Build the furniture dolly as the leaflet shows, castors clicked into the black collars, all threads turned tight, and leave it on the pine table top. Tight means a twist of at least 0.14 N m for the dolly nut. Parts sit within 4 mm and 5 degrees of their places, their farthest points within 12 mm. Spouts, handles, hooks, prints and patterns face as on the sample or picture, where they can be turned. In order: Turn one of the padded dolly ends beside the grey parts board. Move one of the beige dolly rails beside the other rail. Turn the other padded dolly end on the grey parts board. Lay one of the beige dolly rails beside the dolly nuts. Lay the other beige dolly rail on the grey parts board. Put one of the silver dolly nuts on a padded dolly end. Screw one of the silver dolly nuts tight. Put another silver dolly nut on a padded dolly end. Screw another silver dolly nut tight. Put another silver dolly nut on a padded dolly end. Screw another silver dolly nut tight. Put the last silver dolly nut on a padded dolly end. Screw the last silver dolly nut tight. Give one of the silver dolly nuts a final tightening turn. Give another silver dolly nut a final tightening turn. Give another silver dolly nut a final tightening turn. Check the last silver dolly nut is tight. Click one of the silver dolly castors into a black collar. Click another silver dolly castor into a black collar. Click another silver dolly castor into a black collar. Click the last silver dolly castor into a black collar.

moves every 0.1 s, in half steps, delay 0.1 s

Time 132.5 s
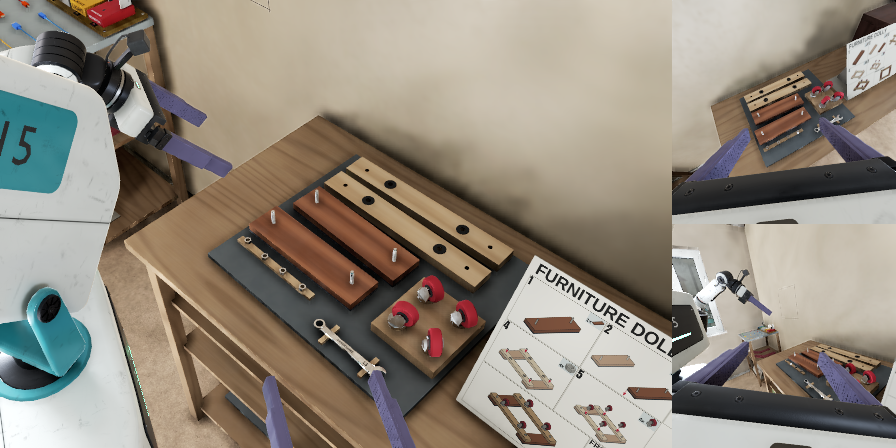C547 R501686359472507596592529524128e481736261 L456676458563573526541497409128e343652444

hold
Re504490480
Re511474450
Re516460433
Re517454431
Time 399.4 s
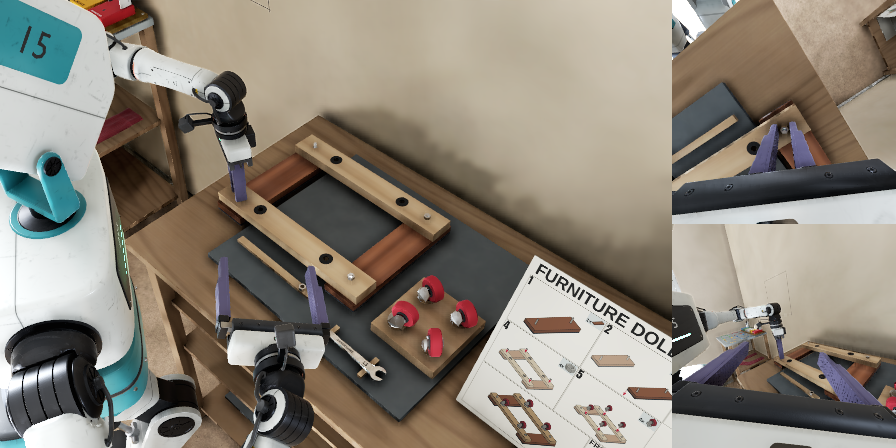C547 R477707421484507599595529513128e451732297 L452759515500600500455500589021e384693546

L500502500500392500500
L500500500500394500500
L500500500500394500500
L500502500500392500500e502494501
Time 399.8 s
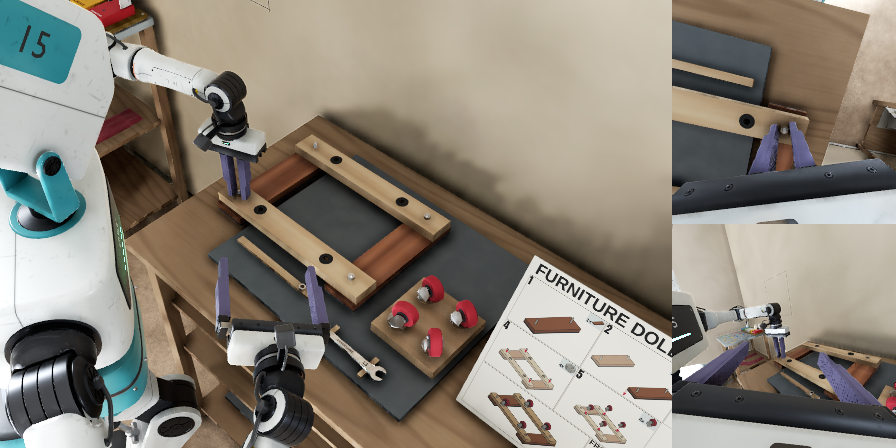C547 R477707421484507599595529513128e451732297 L452759515500600500404500529021e384693546

L500502500500392500500
L501500503500394500500
L499500502500394500500
L500500500500392500500
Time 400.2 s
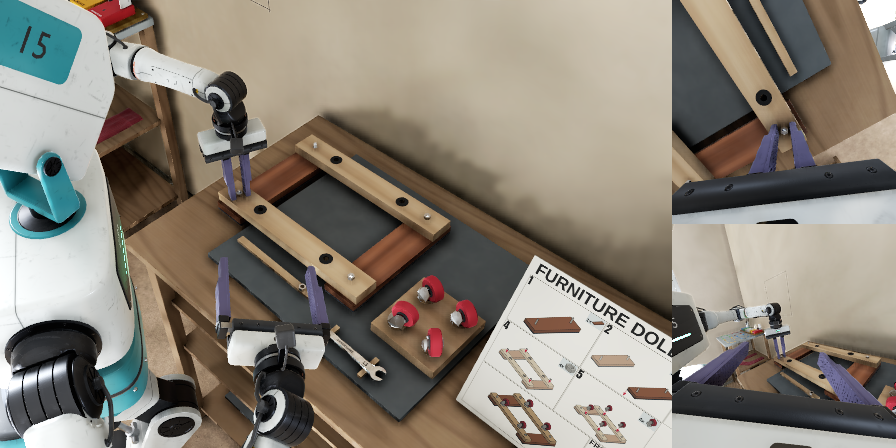C547 R477707421484507599595530513128e451732297 L452759515500600500413500451021e384692546

L500500500500392500500
L500500500500394500500
L500500500500394500500
L500500500500394500500e502492501
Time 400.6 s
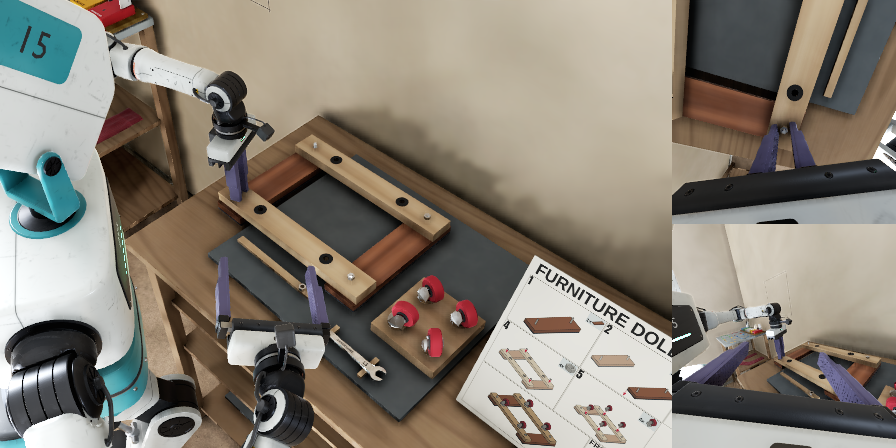C547 R477707421484507599595529513128e451732297 L452759515500600500475500403021e384693546

L500502500500392500500
L500500500500392500500
L500500500500394500500
L500500500500394500500
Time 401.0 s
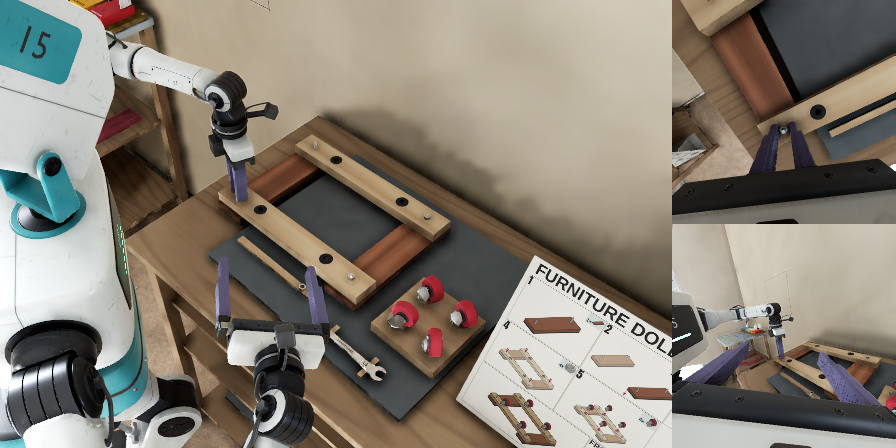C547 R477707421484507599595529513128e451732297 L452759515500600500553500415021e384692546

L500500500500392500500
L500502500500392500500
L500502500500394500500
L501500503500402500500
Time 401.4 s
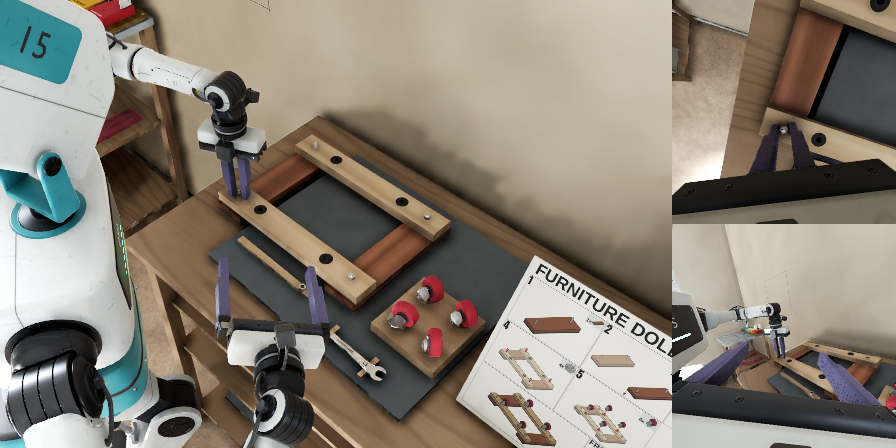C547 R477707421484507599595529513128e451732297 L452759515500600500598500479021e384693546

L501500503499438502500
L500500500499478502500
L499500497500496500500
L498500499502500501495
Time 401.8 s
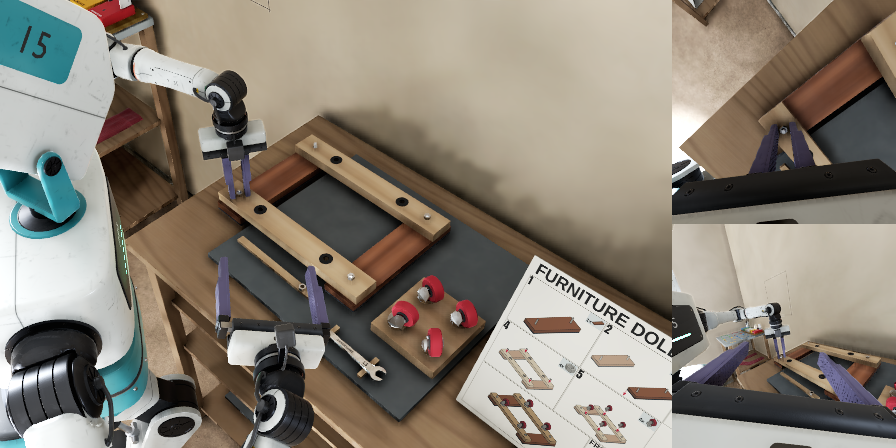C547 R477707421484507599595530513128e451732297 L452759515500600499596500527021e384693546

hold
hold
hold
L500502500500500500495
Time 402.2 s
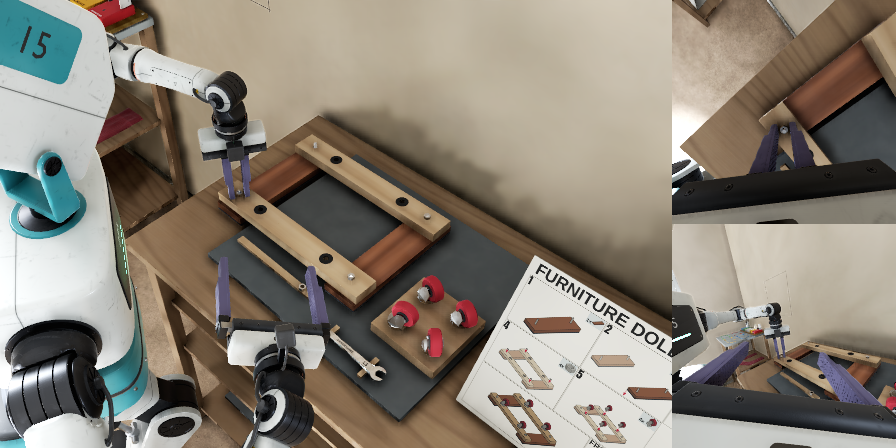C547 R477707421484507599595529513128e451732297 L452759515500600500596500527017e384693546

hold
L500502500500500500496
hold
hold
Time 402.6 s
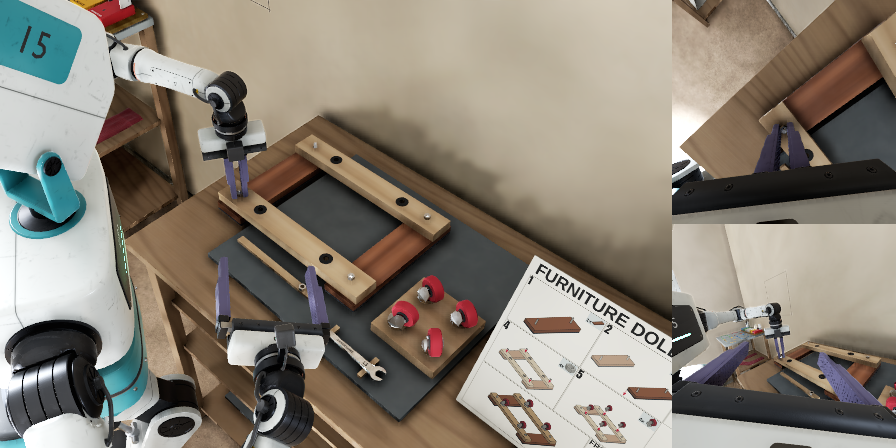C547 R477707421484507599595529513128e451732297 L452759515500600500596500527012e384693546

hold
L500502500498544499500e500492500
L500502500498590499500
L500502500500606500500
L500500500500606500500
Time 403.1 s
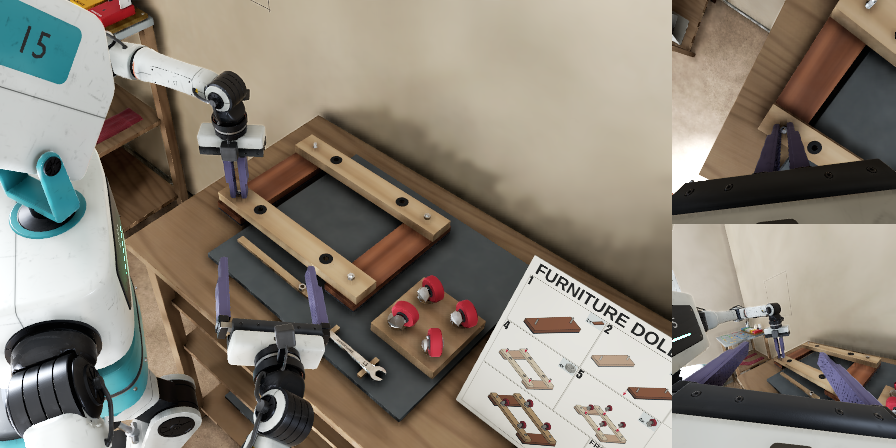C547 R477707421484507599595529513128e451732297 L452759515500600500599500484012e384692546

L500500500500608500500
L500500500500608500500
L500500500500606500500
L500500500500606500500
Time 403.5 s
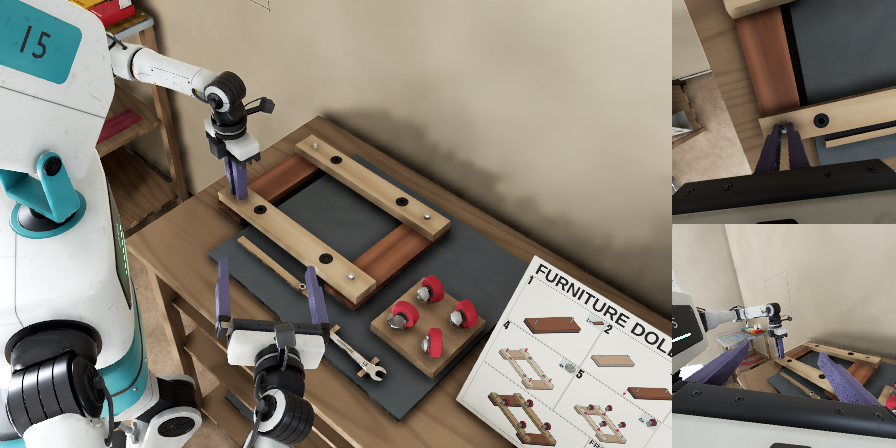C547 R477707421484507599595530513128e451732297 L452759515500600500557500418012e384693546

L503500499500608500500e502496501
L503502499499608502500
L501500498499606502500
L500500500500606500500
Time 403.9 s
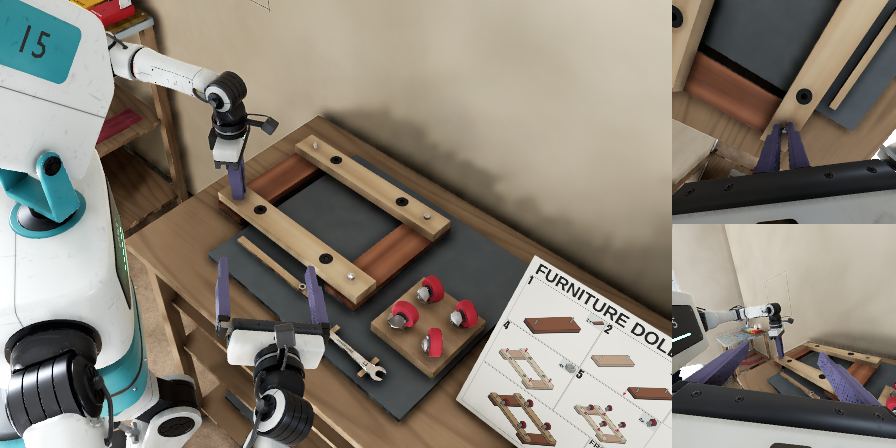C547 R477707421484507599595529513128e451732297 L452759515500600500480500402012e384693546

L500500500498608499500
L500500500498608499500
L501500498500606500500e499494502
L500502500500608500500
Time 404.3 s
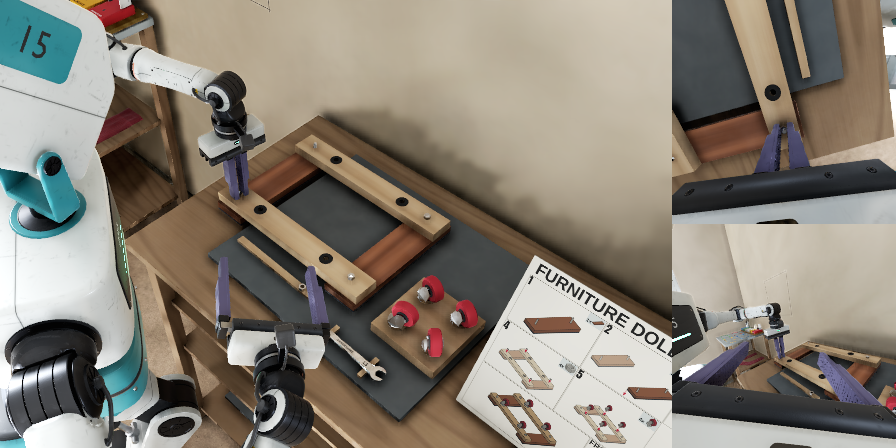C547 R477707421484507599595529513128e451732297 L452759515500600500416500446012e384693546

L500500500500610500500
L500500500500608500500
L500500500500606500500
L500500500500608500500
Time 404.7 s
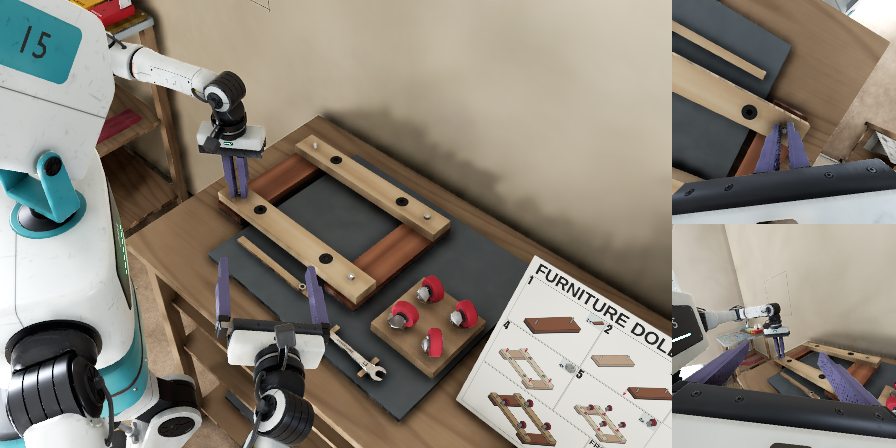C547 R477707421484507599595530513128e451732297 L452759515501600500403501523012e383693546

L500502500502610501500
L500502500502610501505e504492502
L500502500500608500500
L500500500500608500500
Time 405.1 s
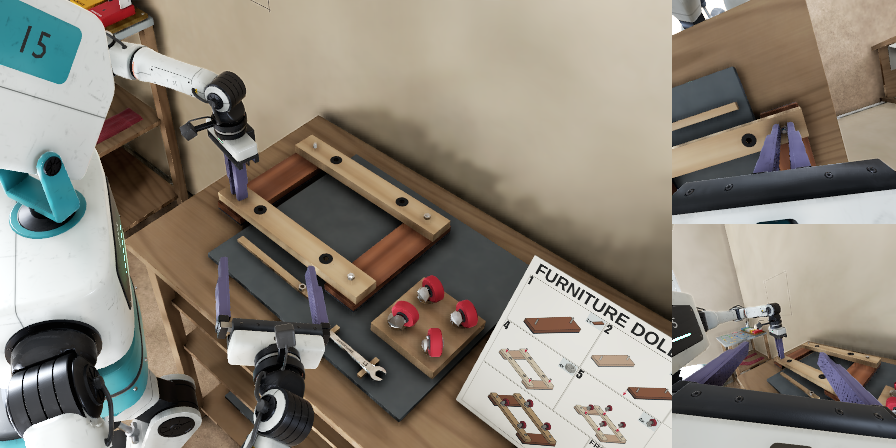C547 R477707421484507599595529513128e451732297 L452759515500600500450500586013e384692546

L500500500502608501505
L500500500502600501510
L500502500500564500508
hold
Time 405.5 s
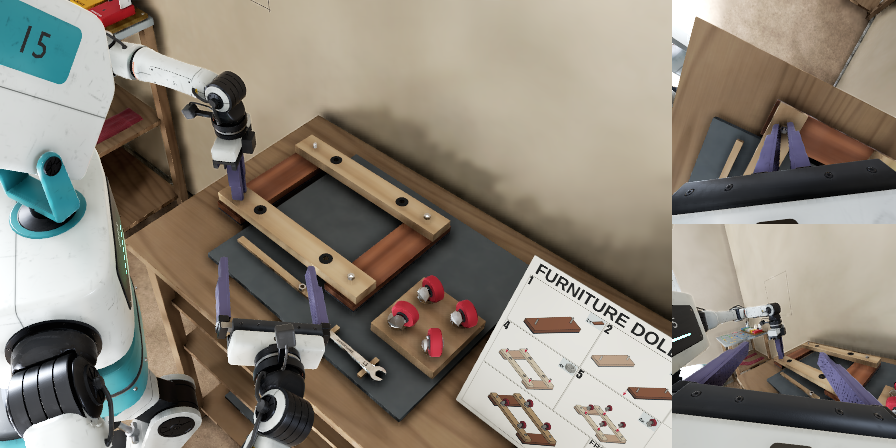C547 R477707421484507599595529513128e451732297 L452759515500600500521500598014e384692546

hold
hold
hold
L500500500500494500500
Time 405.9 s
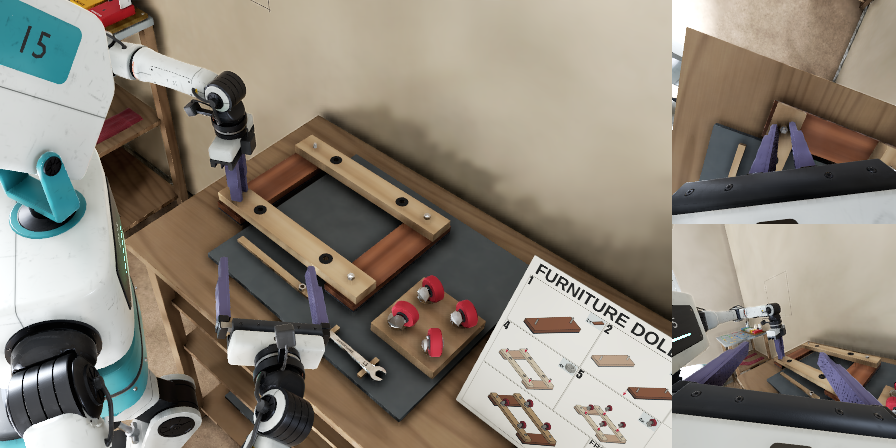C547 R477707421484507599595529513128e451732297 L452759515500600500525500597021e383692546

L500500500500456500500
L500500500500414500500
L500500500500396500500
L500502500499394502500
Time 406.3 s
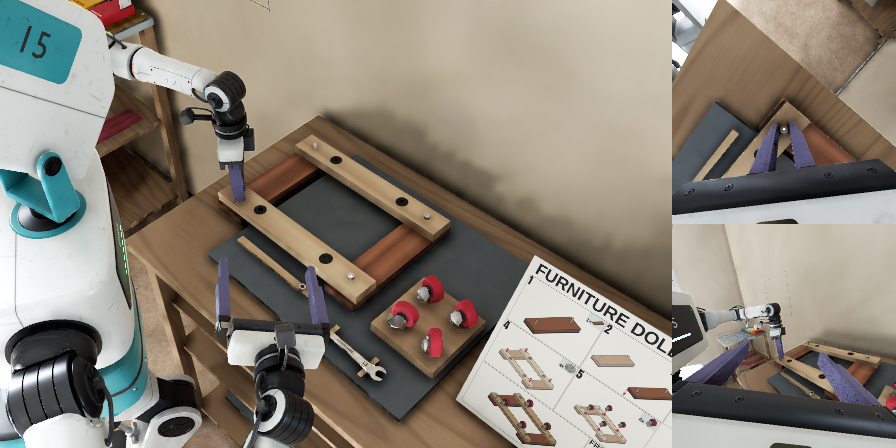C547 R477707421484507599595530513128e451732297 L452759515501600500483500599021e383693546

L500500500499394502500
L502502501500392500500e502494501
L500502500500392500500
L501500503500394500500
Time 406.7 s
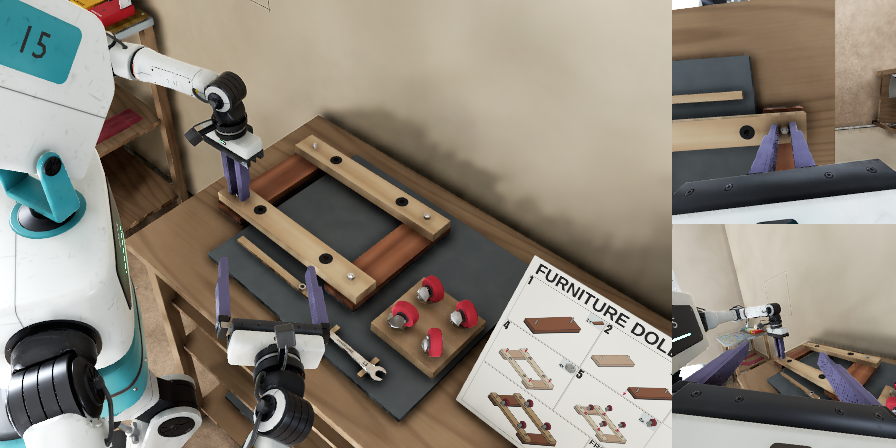C547 R477707421484507599595529513128e451732297 L452759515500600500417500556021e384692546

L501500503500394500500
L500500500500392500500
L500500500500392500500
L500502500500394500500
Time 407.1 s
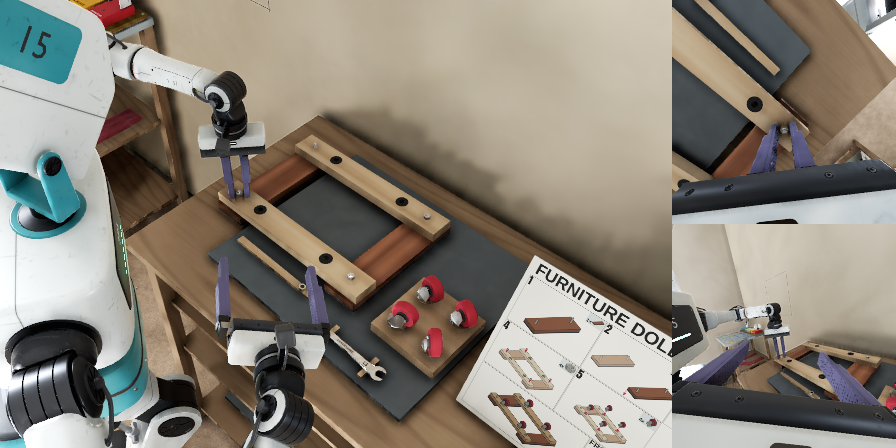C547 R477707421484507599595530513128e451732297 L452759515500600500402500479021e384693546

L500500500500394500500
L500500500500392500500e499492502
L500502500500392500500
L500500500500394500500
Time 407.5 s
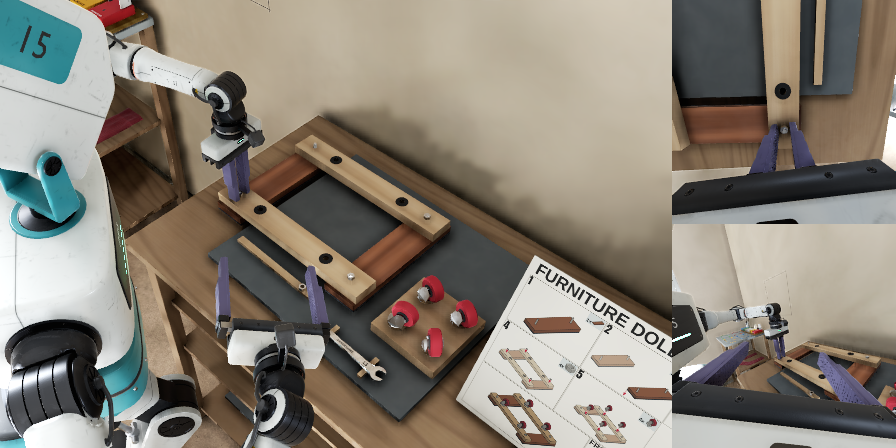C547 R477707421484507599595529513128e451732297 L452759515500600500448500415021e384692546

L500500500500394500500
L500502500500394500500
L500502500500392500500
L502502501500392500500
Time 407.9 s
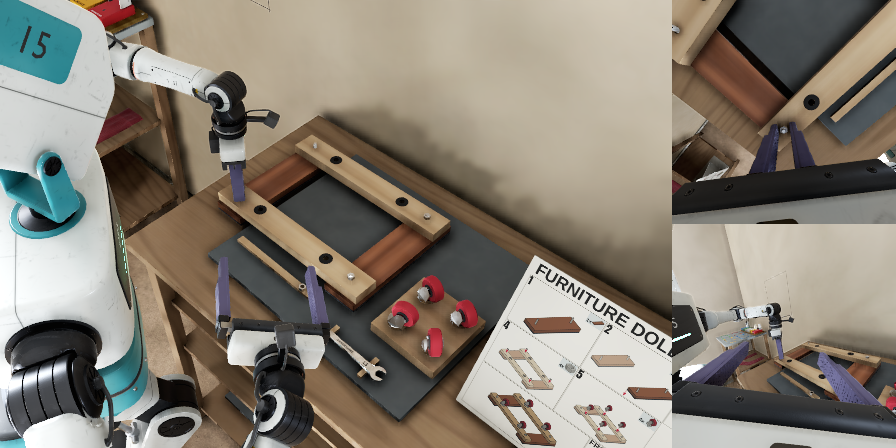C547 R477707421484507599595529513128e451732297 L452759515500600500524500403021e384693546

L502502501500394500500
L502500501500394500500
L499500502500392500500e500496500
L498500499500392500500
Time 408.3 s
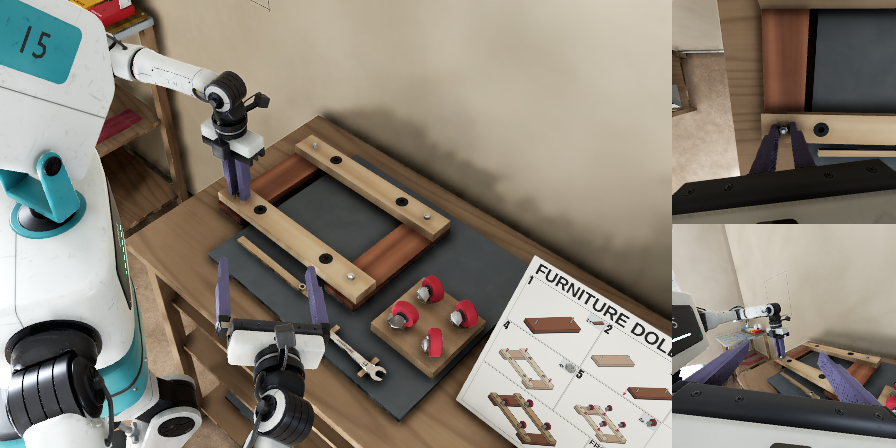C547 R477707421484507599595530513128e451732297 L452759515500600500587500451021e384693546

L500500500502392501500
L500502500499400502500
L502502501500438500500
hold
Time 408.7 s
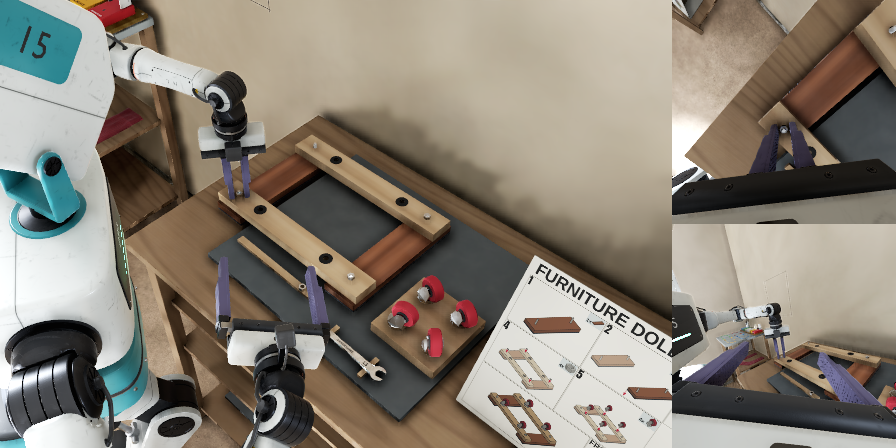C547 R477707421484507599595529513128e451732297 L452759515500600499597500523021e384693546

hold
L499500502500500500495
hold
hold
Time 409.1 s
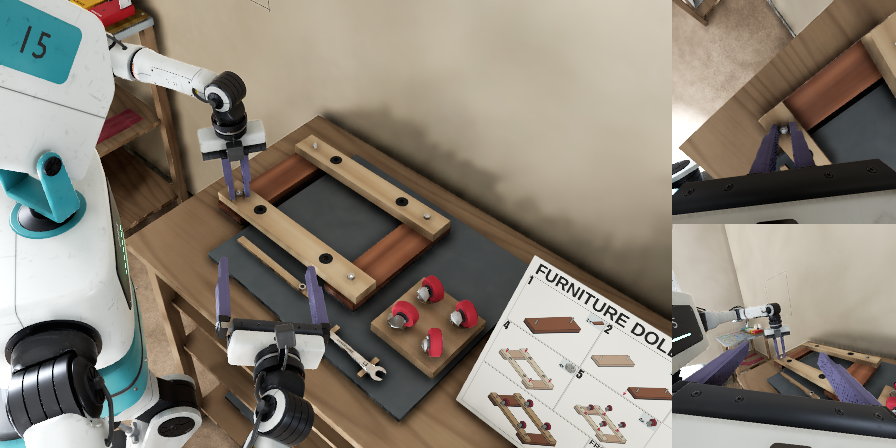C547 R477707421484507599595529513128e451732297 L452759515500600500596500527021e384693546

L501500498500500500495
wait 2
L501500498500502500496
L500500500500502500496
L500502500500500500505
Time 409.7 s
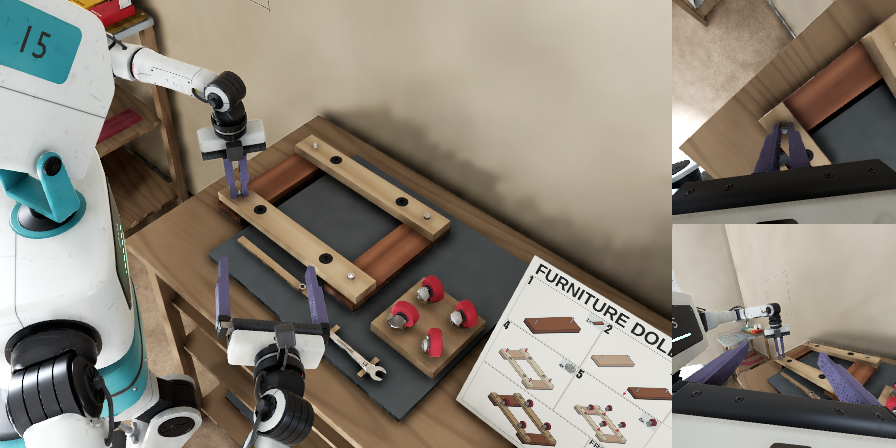C547 R477707421484507599595529513128e451732297 L452759515500600500596500527013e384693546

hold
hold
L501500498500500500510
L501500498500500500509
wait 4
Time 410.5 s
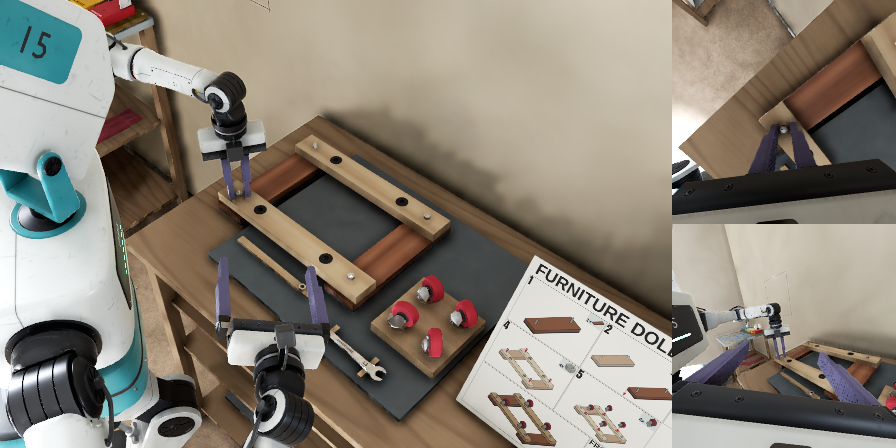C547 R477707421484507599595529513128e451732297 L452759515500600500596500527022e384693546

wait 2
L499494502
L500486500
L506476492500502500500
L513470480500506500500
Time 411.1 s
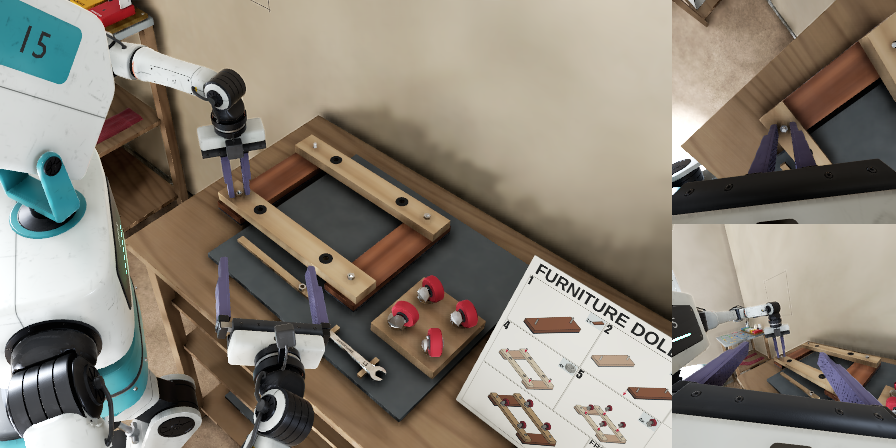C547 R477707421484507599595529513128e451732297 L452757515500600500596500527022e384693546

L525472463500510500500e546488498
L536476443499514502500
L547484427500520500500
L555494415500522500500
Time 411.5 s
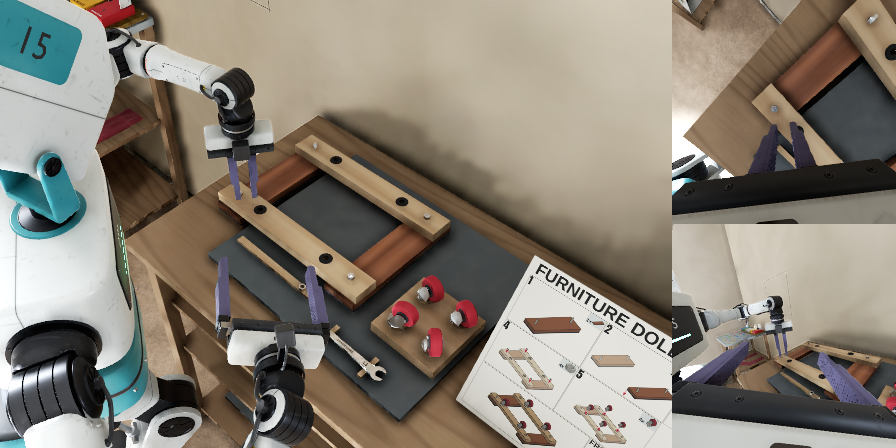C547 R477707421484507599595530513128e451732297 L458751505500600500598500518022e393691546

L557500409500522500500
L558502407498524499500
L557504409498524499500
L559506410500524500500
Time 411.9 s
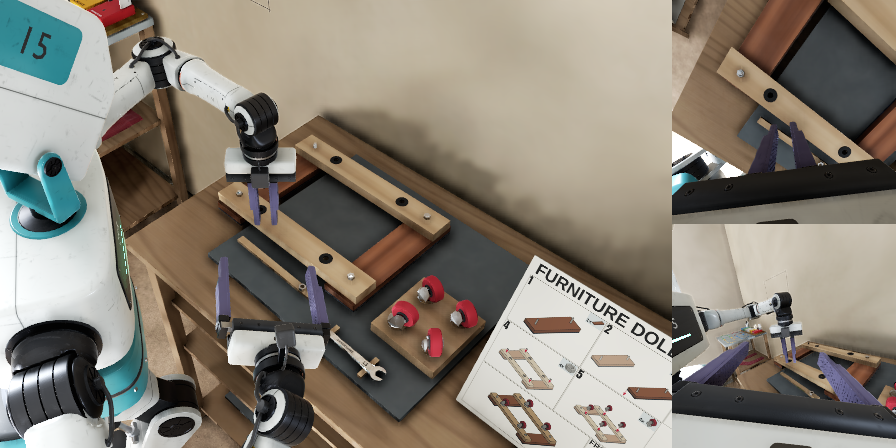C547 R477707421484507599595529513128e451732297 L471751485500600500600500500022e415692539

L559508410501524498500
L556510411499522497500
L550510421498520499500
L541508435498516499500e551494448
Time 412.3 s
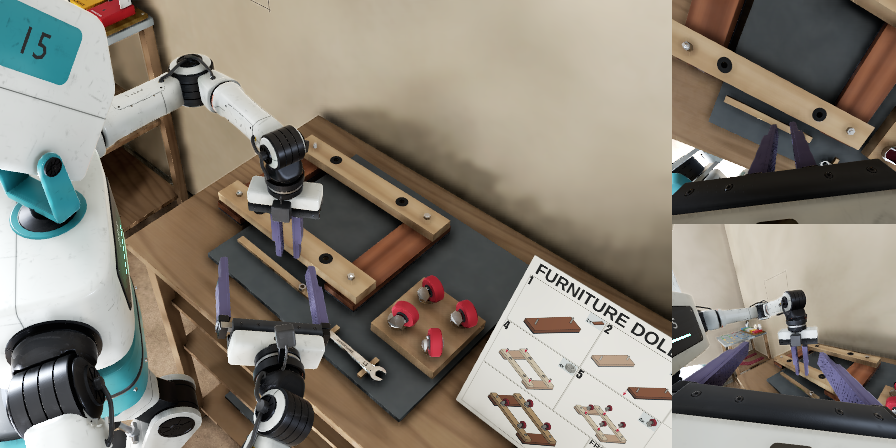C547 R477707421484507599595529513128e451732297 L483753466499600500598501483022e435693526

L529506454499512497500e534492462
L518504473499508497500e519498478
L508504486e509502489
Le501504498
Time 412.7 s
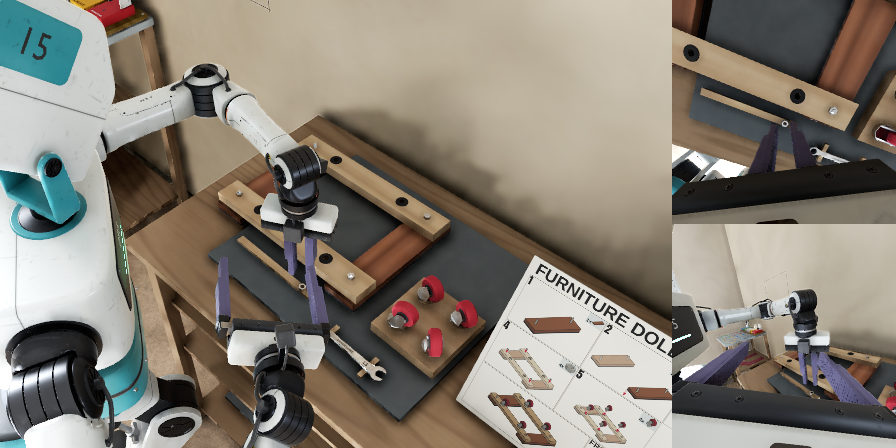C547 R477707421484507599595529513128e451732297 L488754457500600500597500475022e443692517

L500500500
hold
hold
hold
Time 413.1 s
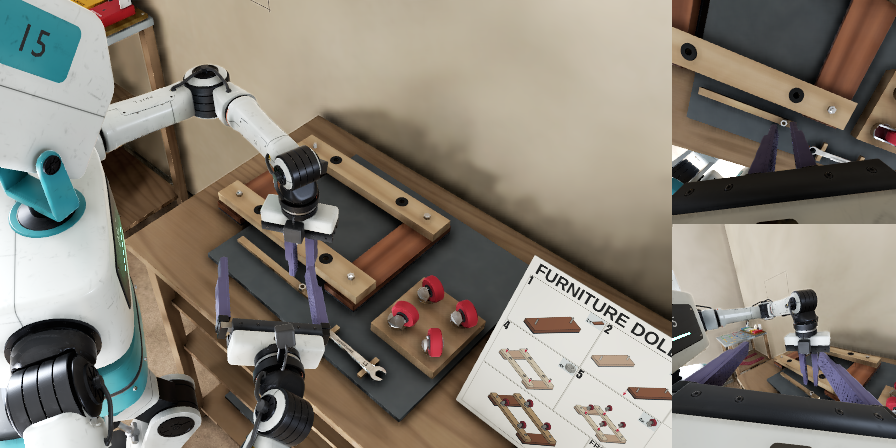C547 R477707421484507599595530513128e450732297 L489754457500600500597500475022e443692517

hold
L500508500500496500500
L500516500500492500500
L500528500500486500500
L499538502500482500500
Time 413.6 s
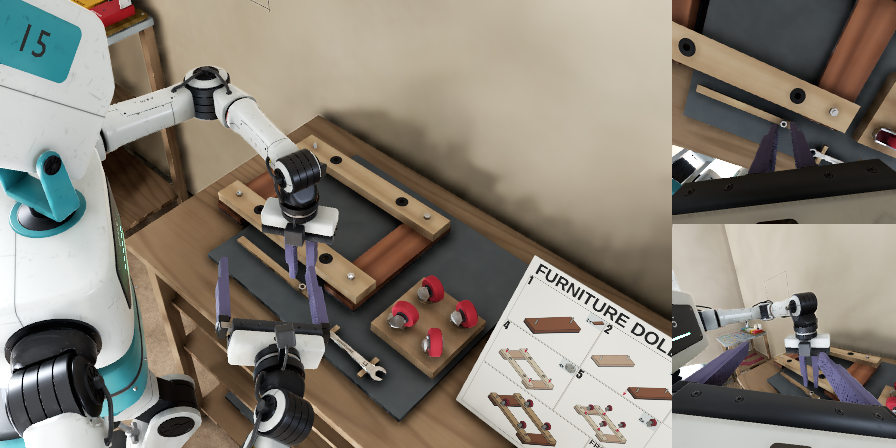C547 R477707421484507599595530513128e450732297 L489757457500600500598500479022e443693517

L500538500500484500500
L498530499500490500500
L498520499
L500512500
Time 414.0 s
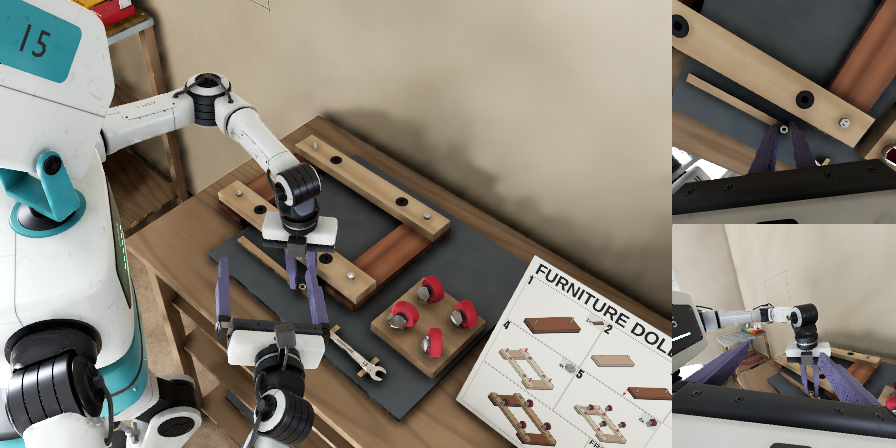C547 R477707421484507599595529513128e450732297 L488764457500600500599500489022e443697517

hold
hold
L500500500500500500495
hold
hold
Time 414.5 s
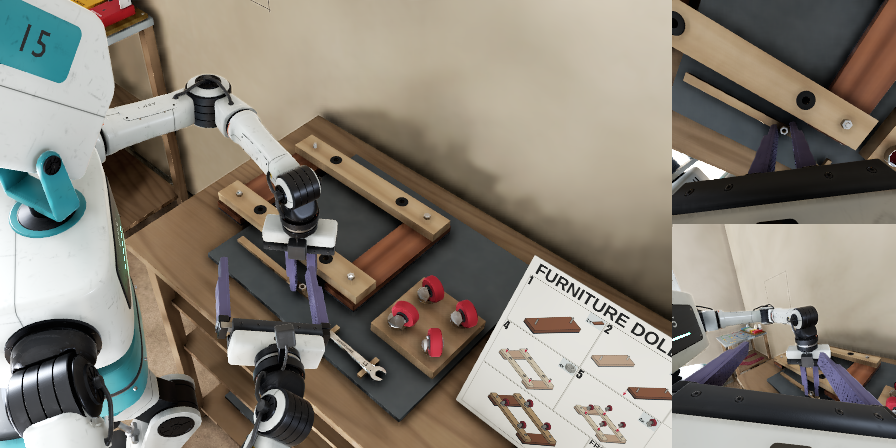C547 R477707421484507599595529513128e450732297 L488765457500600500599500489022e443698517

L500500500500500500495
hold
L500500500500500500496
hold
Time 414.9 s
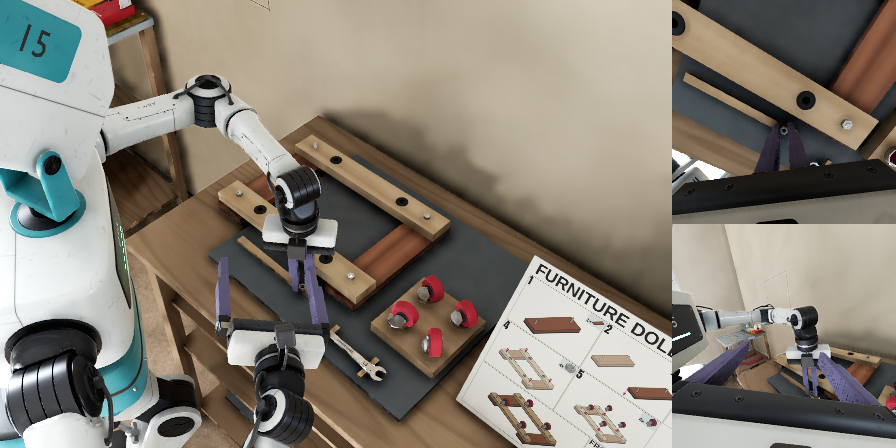C547 R477707421484507599595529513128e450732297 L488765457500600500599500489013e443698517

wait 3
L500492500
L500484500
L501470503500498500500
L500458509500494500500
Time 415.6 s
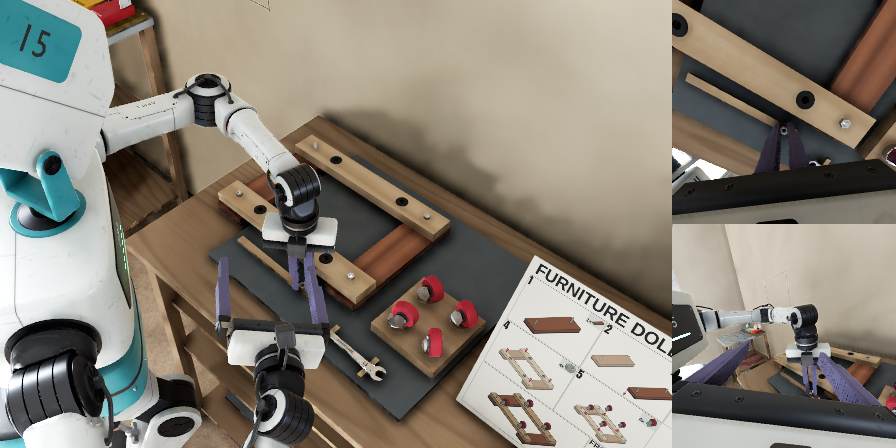C547 R477707421484507599595530513128e450732297 L488763457500600500599500489012e443697517

L501452522500490500500
L503450538500484500500
L504456556500476500500
L504464567500468500500
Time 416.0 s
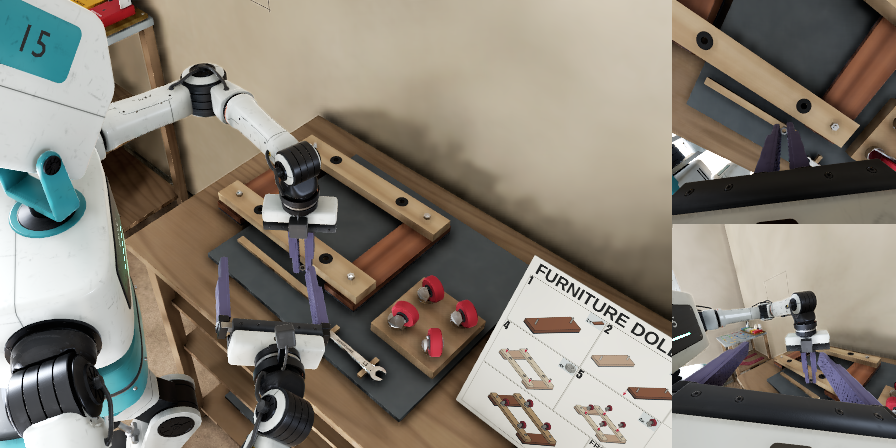C547 R477707421484507599595529513128e450732297 L489753461500600500600500496012e441692519

L505470574502466501500
L505476579501464503500
L505480579500464500500
L507484579500464500500
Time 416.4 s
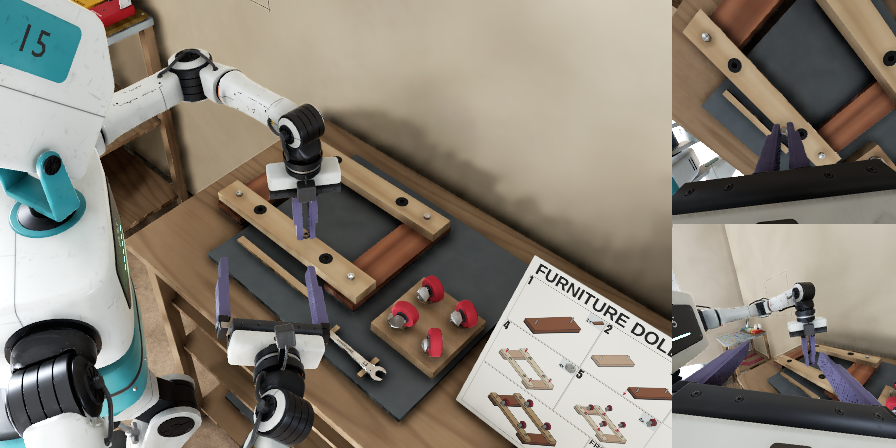C547 R477707421484507599595529513128e450732297 L490747477500600500598500522012e434689527

L507486579502464501500
L505488579502464501500
L505490579500464500500
L505492579500464500500
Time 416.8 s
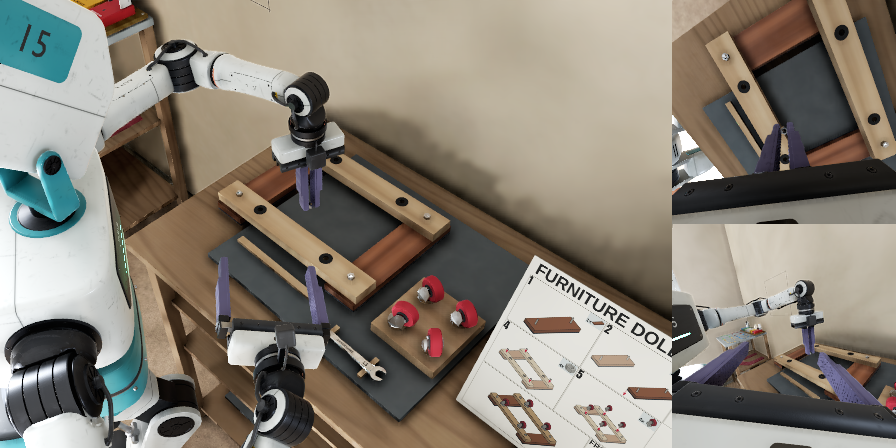C547 R477707421484507599595530513128e450732297 L491743494500600500588501547012e427688532

L505494579503464499500
L505496579503464499500
L505498579500466500500
L505500579500466500500
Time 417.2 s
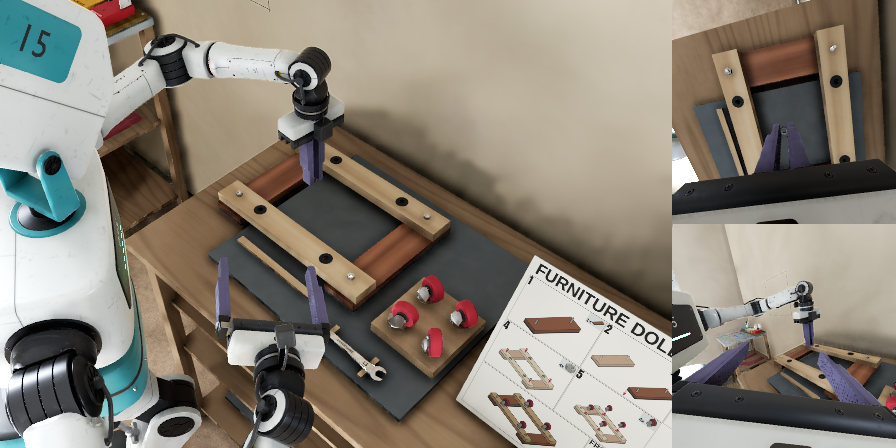C547 R477707421484507599595529513128e450732297 L492742512500600500572500570012e422688535

L506502577502464501500
L505504579503464499500
L505506579501464498500
L505510579500464500500
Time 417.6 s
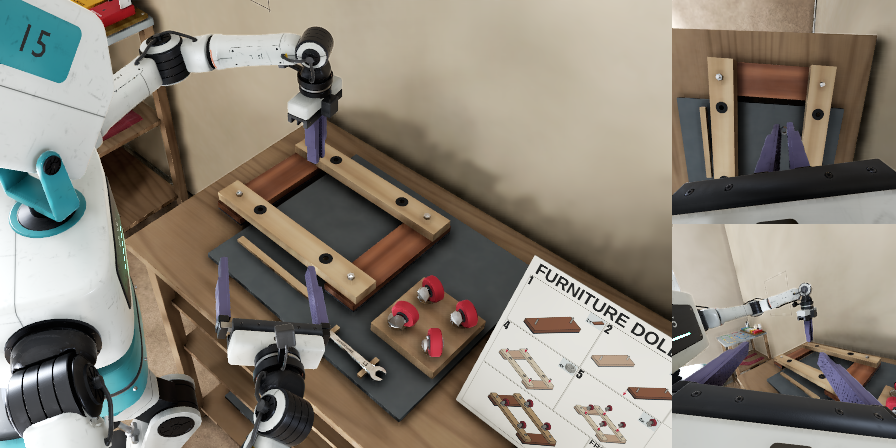C547 R477707421484507599595530513128e450732297 L494742529500600500551500586012e420688537

L508514578502464501500
L507518575502466501500
L505520568503470499500
L503520558503474499500
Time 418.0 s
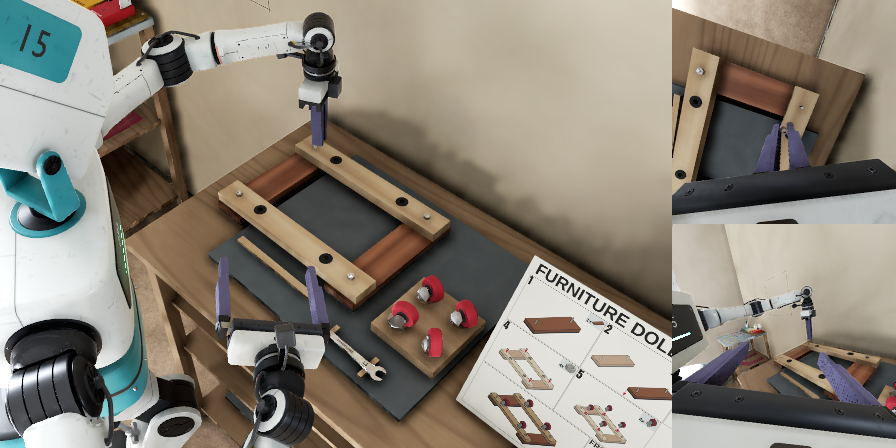C547 R477707421484507599595530513128e450732297 L495745546499600499525501597012e422688536

L504516541503482499500
L502510525500488500500
L500506511
hold
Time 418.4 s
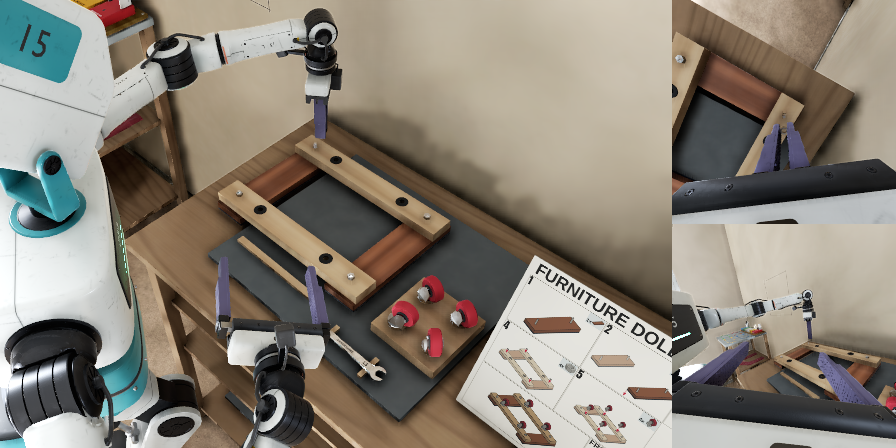C547 R477707421484507599595529513128e450732297 L496748555500600500511500599012e424689534

L500500500
hold
hold
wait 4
L503500499
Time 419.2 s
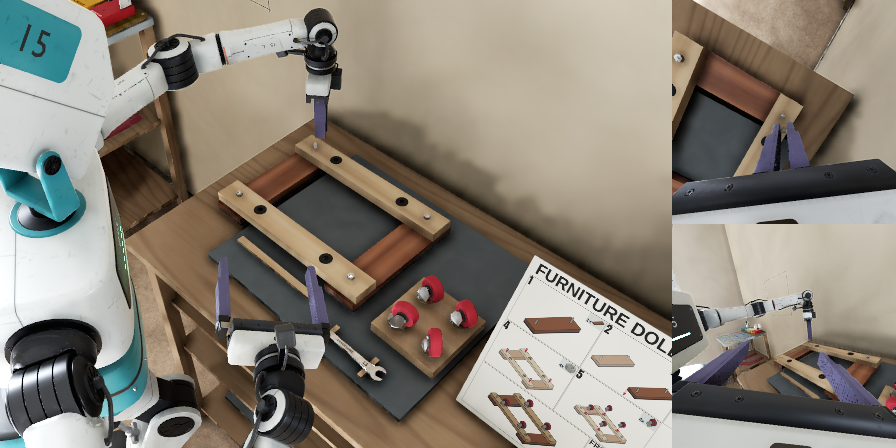C547 R477707421484507599595529513128e450732297 L496749556500600500510500599012e424689534

hold
hold
hold
L496506500
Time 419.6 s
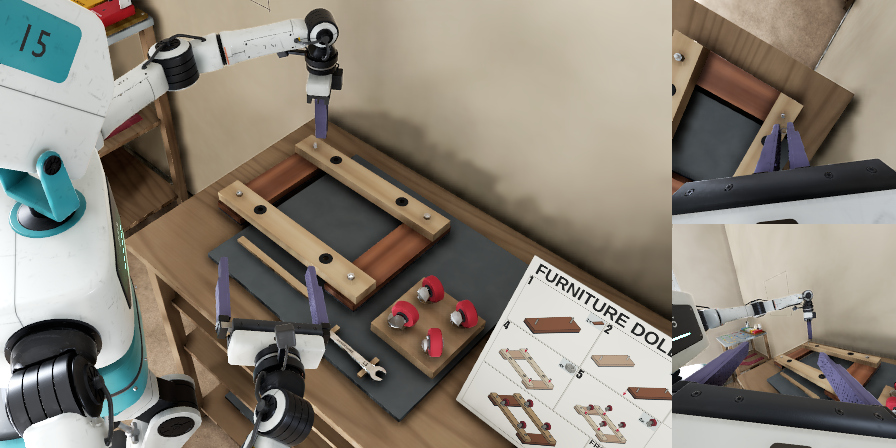C547 R477707421484507599595529513128e450732297 L496749556500600500510500599012e425689534

L489514500
L484524502
L484528502
L489526500
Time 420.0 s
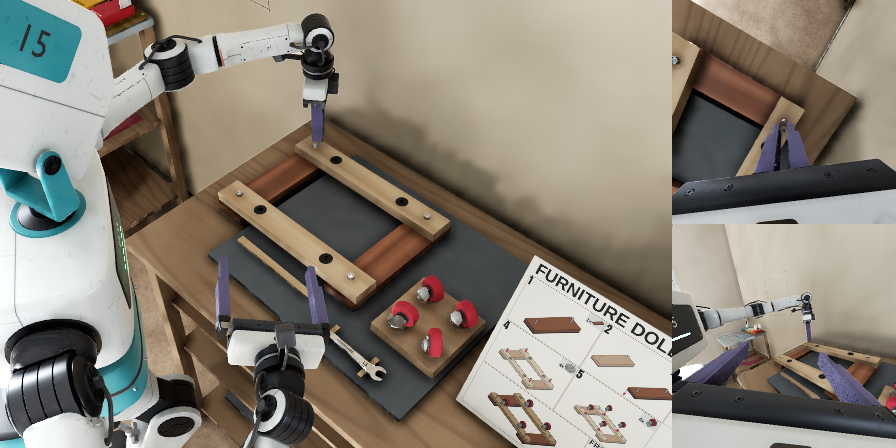C547 R477707421484507599595529513128e450732297 L494752556500600500510500599012e422691536

L496520500
L498516499
L500512500
hold
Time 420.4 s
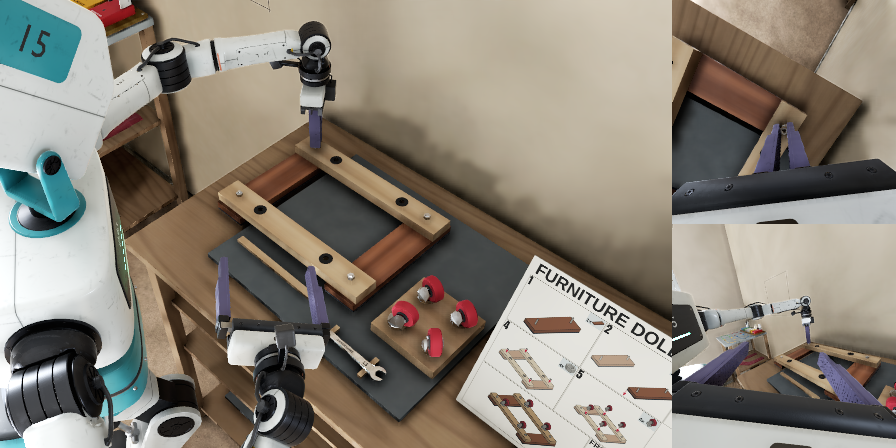C547 R477707421484507599595529513128e450732297 L493756556500600500510500599012e420693537

hold
hold
hold
hold
L500504500
